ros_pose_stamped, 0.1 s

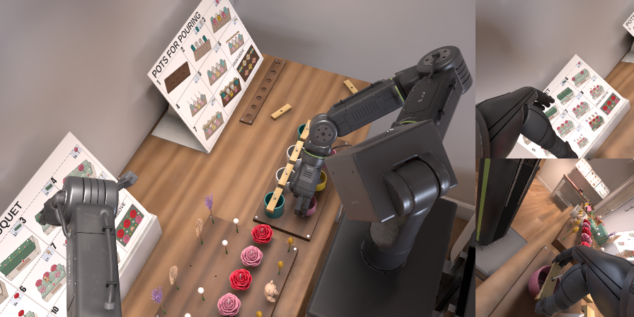R 252 -299 850, 4 -3 -100, 2 100 -3, 65, tips 12 1 105, 20 78 105, 5 78 105, -8 36 47, -18 35 43. L 541 118 1212, 0 0 -100, -99 17 0, 81, tips 13 10 103, 18 -89 104, 3 -90 105, -11 -90 102, -24 -88 86. Base. Camera 85 394 1993, 27 -53 -81, -91 -41 -4
right_pose: {position: {x: 0.2518, y: -0.2992, z: 0.8504}, orientation: {x: 0.008, y: 1.000, z: -0.017, w: 0.021}}
right_gripper: {position: 0.0646}
right_thumb: {thumb_x: 0.0124, thumb_y: 0.0008, thumb_z: 0.1049}
right_index: {index_x: 0.0202, index_y: 0.0780, index_z: 0.1054}
right_middle: {middle_x: 0.0051, middle_y: 0.0781, middle_z: 0.1053}
right_ring: {ring_x: -0.0083, ring_y: 0.0357, ring_z: 0.0466}
right_little: {little_x: -0.0182, little_y: 0.0348, little_z: 0.0426}
left_pose: {position: {x: 0.5415, y: 0.1177, z: 1.2123}, orientation: {x: -0.644, y: 0.765, z: 0.002, w: 0.001}}
left_gripper: {position: 0.0806}
left_thumb: {thumb_x: 0.0127, thumb_y: 0.0103, thumb_z: 0.1033}
left_index: {index_x: 0.0177, index_y: -0.0891, index_z: 0.1042}
left_middle: {middle_x: 0.0033, middle_y: -0.0896, middle_z: 0.1052}
left_ring: {ring_x: -0.0105, ring_y: -0.0901, ring_z: 0.1021}
left_little: {little_x: -0.0237, little_y: -0.0879, little_z: 0.0857}
base: {forward: 0.0000, left: 0.0000, turn_left: 0.000}

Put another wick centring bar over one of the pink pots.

right_pose: {position: {x: 0.2518, y: -0.2991, z: 0.8505}, orientation: {x: 0.008, y: 1.000, z: -0.017, w: 0.021}}
right_gripper: {position: 0.0503}
right_thumb: {thumb_x: 0.0124, thumb_y: 0.0068, thumb_z: 0.1059}
right_index: {index_x: 0.0202, index_y: 0.0750, index_z: 0.1064}
right_middle: {middle_x: 0.0051, middle_y: 0.0751, middle_z: 0.1053}
right_ring: {ring_x: -0.0086, ring_y: 0.0356, ring_z: 0.0467}
right_little: {little_x: -0.0179, little_y: 0.0348, little_z: 0.0426}
